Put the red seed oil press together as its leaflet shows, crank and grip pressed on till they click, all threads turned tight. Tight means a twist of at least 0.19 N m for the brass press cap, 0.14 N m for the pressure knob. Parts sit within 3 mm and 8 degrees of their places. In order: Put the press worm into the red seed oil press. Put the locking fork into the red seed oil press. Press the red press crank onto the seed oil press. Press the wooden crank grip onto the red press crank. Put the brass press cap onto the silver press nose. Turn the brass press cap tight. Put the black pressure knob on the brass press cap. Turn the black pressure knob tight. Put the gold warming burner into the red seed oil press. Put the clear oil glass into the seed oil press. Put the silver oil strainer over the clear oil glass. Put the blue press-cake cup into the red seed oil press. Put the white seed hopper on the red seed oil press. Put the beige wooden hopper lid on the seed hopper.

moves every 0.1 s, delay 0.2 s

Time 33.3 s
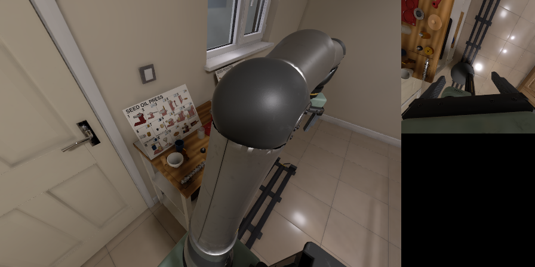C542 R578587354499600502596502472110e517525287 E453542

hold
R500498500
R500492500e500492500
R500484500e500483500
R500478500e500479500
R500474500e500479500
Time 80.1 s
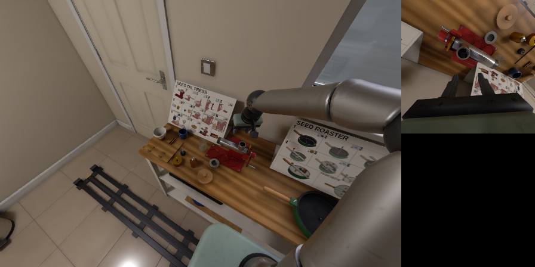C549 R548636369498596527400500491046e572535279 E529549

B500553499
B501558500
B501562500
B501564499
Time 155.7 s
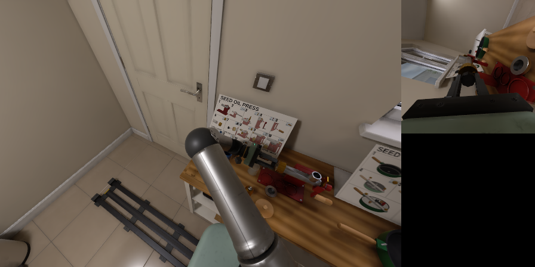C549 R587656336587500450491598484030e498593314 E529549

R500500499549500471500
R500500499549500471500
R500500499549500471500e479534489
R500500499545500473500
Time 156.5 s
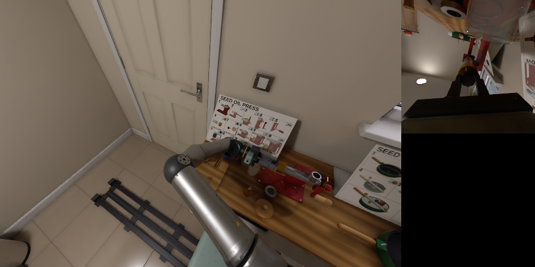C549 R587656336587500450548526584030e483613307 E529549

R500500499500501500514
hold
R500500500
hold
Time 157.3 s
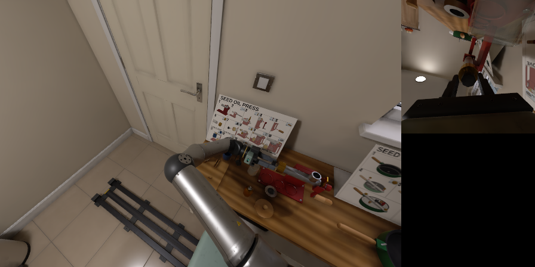C549 R587656336586500450544549575044e486609308 E529549

R500500500450500529500
R500500501451500529500
R500500500452500528500
R500500500451500528500
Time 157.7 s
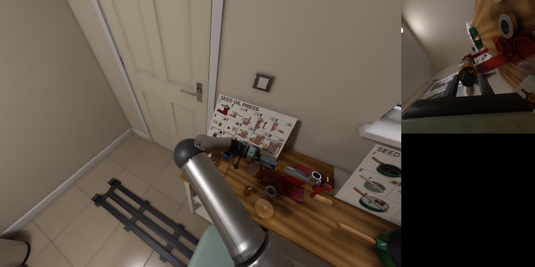C549 R587656336586500450509598515044e495595313 E529549

R501500500451500529500e522483507
R501500500451501529500
R500500499451500528500
R500500500451500529500
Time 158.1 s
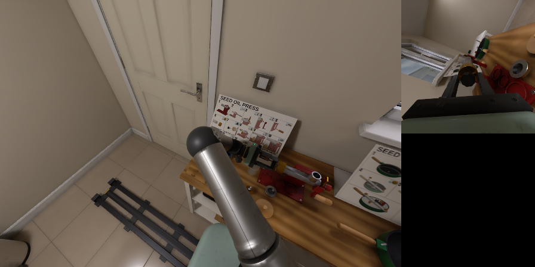C549 R587656336586500450468577445044e506587317 E529549

R500500500451500528500
R501500500451500528500
R500500500451500529500
R500500500451501529500
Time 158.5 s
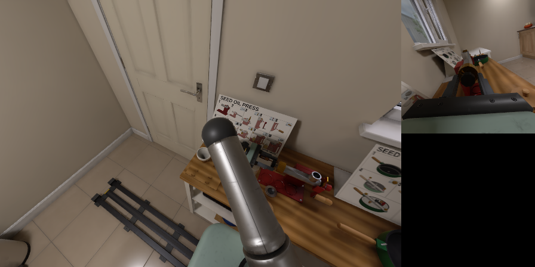C549 R587656336587500450450501413044e517581319 E529549

R500500500451500528500
R501500500451500528500
R500500499451500529500
R500500500451500529500e518496502
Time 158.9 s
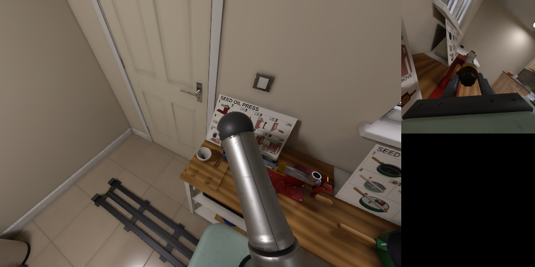C549 R587656336587499450467424444044e527578321 E529549

R500500500451500529500
R500501500451500528500
R501500500451500528500
R500500500451500529500
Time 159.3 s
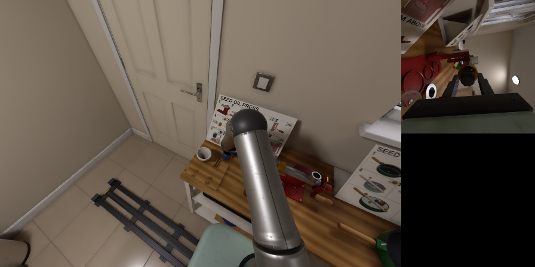C549 R587656336587500450508401514044e536577322 E529549

R500500500462501522477
R500500500482500510500
R500500500496500503500
hold
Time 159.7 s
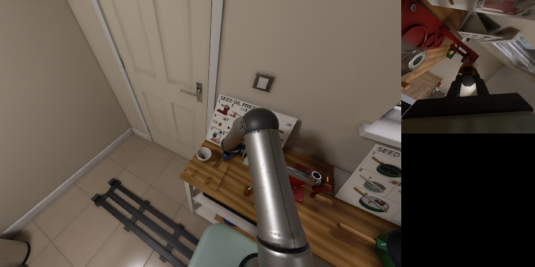C549 R587656336587500450535429561030e542577323 E529549

R500500500511500493500
R500500500531500482500
R500500500545500474500
R500500500549500471500
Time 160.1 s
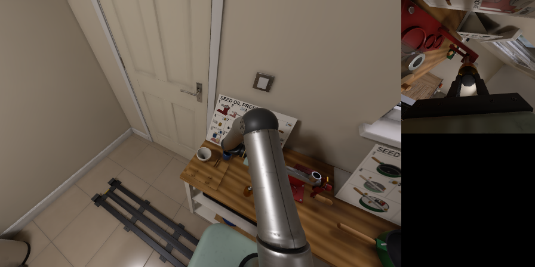C549 R587656336586500450525414544030e540577322 E529549

R500500500549500471500
R500500500549500471500
R500500500549500471500e476504497
R500500500549500471500
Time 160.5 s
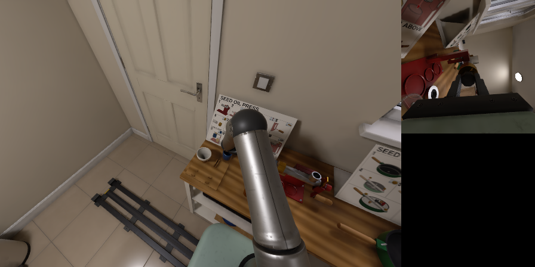C549 R587656336587500450484406471030e531577321 E529549

R500499500549500471500
R500499500549501471500
R500499500549501471500
R500499499549501470500
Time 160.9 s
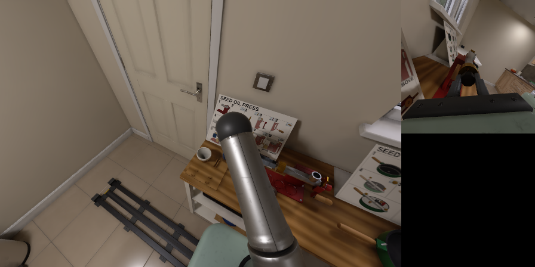C549 R587656336587501450454465419030e521579320 E529549

R500499499549501470500
R500499499549501471500e474513495
R500499499549501471500
R500499499549501471500
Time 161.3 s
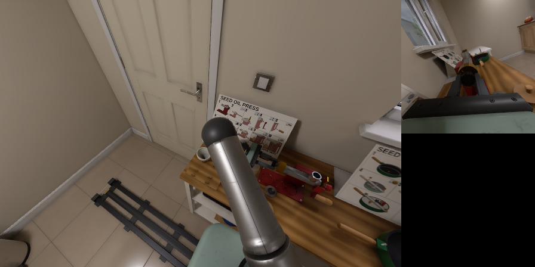C549 R588656336587500451457549424030e511584318 E529549

R500499499549501471500
R500499499549501471500
R500500499549501471500
R500500499549501471500
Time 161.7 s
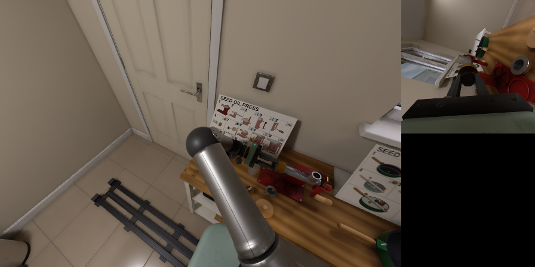C549 R588656336587500450491598484030e500591315 E529549

R500500499549500471500e475527490
R500500499549500471500
R500500499548500471500
R500500499548500471500
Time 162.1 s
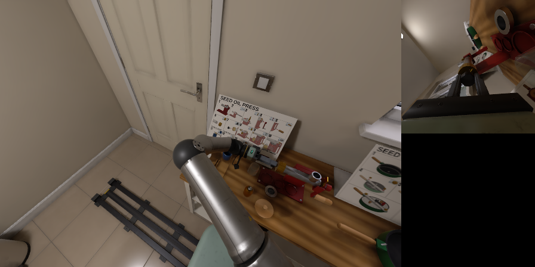C549 R588656336587500450532577555030e490602311 E529549

R500500499538500478500
R500500499518500489500
hold
hold
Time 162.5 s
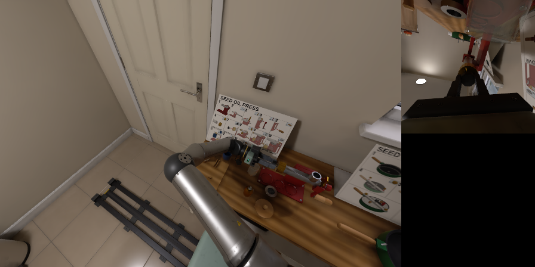C549 R588656336587500450548525584030e484612307 E529549

R500500499499501500514
hold
hold
hold
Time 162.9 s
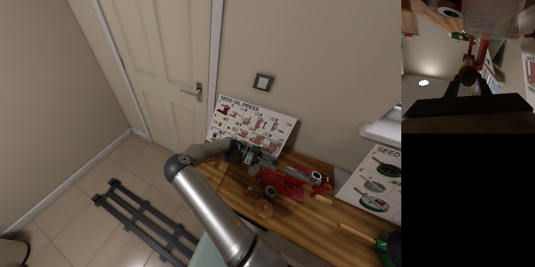C549 R588656336586500450549525584044e484612307 E529549

R500500501496500502500
R500500500479500512500
R500501500461500523500
R500500500452500528500
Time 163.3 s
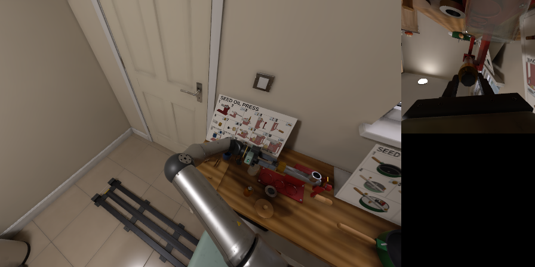C549 R588656336586499450546541579044e485609308 E529549

R500500500451500529500
R500500500451500529500
R500500500451501529500
R500500500451501529500
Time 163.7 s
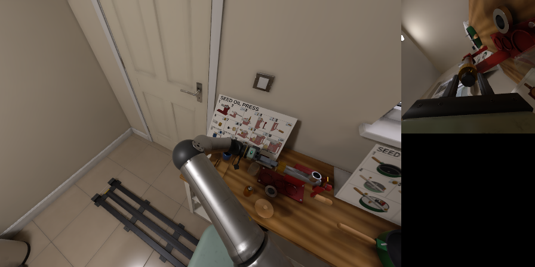C549 R588656336587500450515596525044e495596313 E529549

R501500500451500529500e522482507
R501500500451500528500
R500500500451500528500
R500500500451500529500
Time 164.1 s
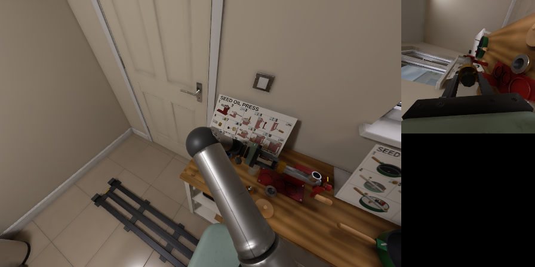C549 R588656336587500450473584452044e505587317 E529549

R500500499451500529500
R500500500451500528500
R500500500451500528500
R500500500451501529500
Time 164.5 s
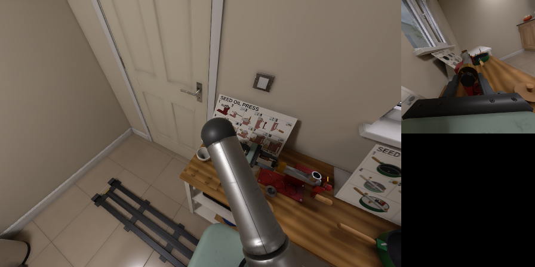C549 R588656336587500450450512414044e516581319 E529549

R501500500451501529500
R501500500451500528500
R500500500451500528500e517497503
R500500500451500529500
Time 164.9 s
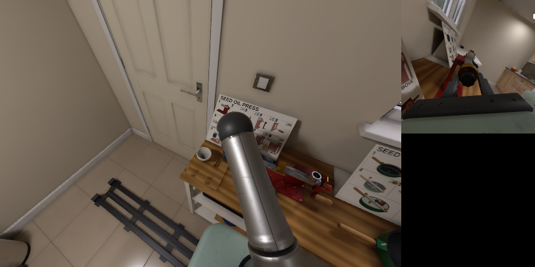C549 R588656336586500450463431437044e527578321 E529549

R500500500451500529500
R500500499451500529500
R500500500451500529500
R501500500451500528500
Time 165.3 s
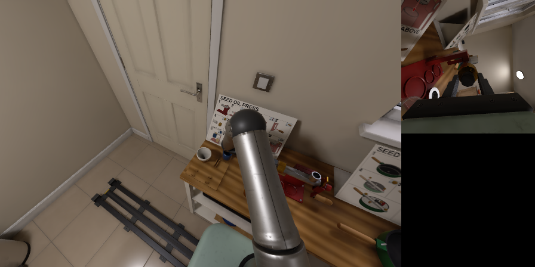C549 R587656336587500450503400505044e535577322 E529549

R500500500455500526477
R500500500472500517500
R500500500490500506500
hold
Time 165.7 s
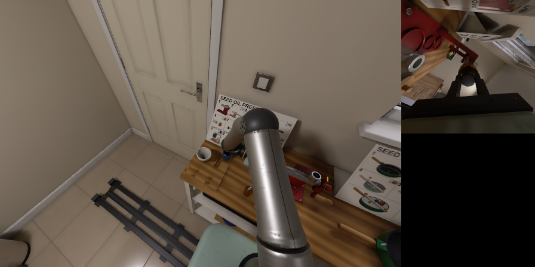C549 R588656336587500450535428561030e542577322 E529549

R500500500504501498500
R500500500522501488500
R500500500540500477500
R500500500548500472500
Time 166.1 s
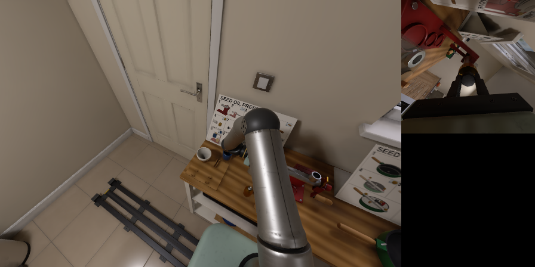C549 R588656336587500450529419551030e541577322 E529549

R500500500549500471500
R500500500549500471500
R500500500549500471500
R500500500549500471500e476504497
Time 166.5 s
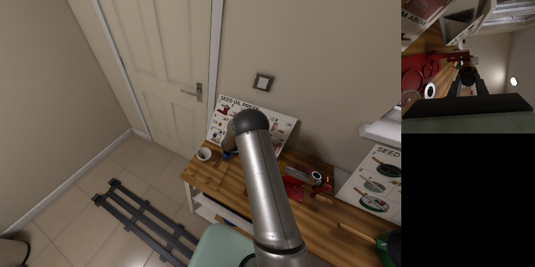C549 R588656336587500450489403480030e533577322 E529549

R500499500549500471500
R500499500549500471500
R500499500549500471500
R500499500549500471500
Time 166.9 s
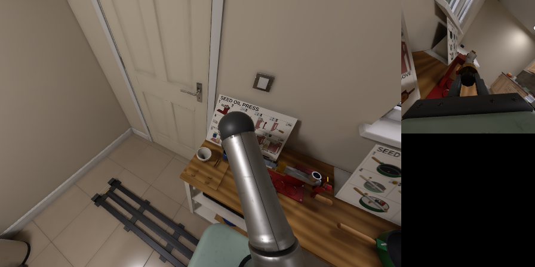C549 R588656336587500450456455423030e523579320 E529549

R500499499549501470500
R500499499549501471500
R500499499549500471500e473513494
R500499499548501471500
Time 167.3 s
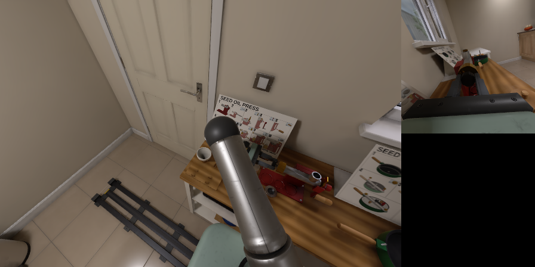C549 R588656336587501450454540420030e513582318 E529549

R500499499549501471500
R500499499549501471500
R500500499549501471500
R500500499549500471500
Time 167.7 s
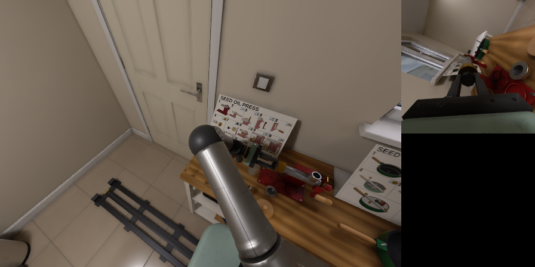C549 R588656336587500450485596475030e502589315 E529549

R500500499549500471500
R500500499549501471500
R500500499549500471500e476530489
R500500499548500471500
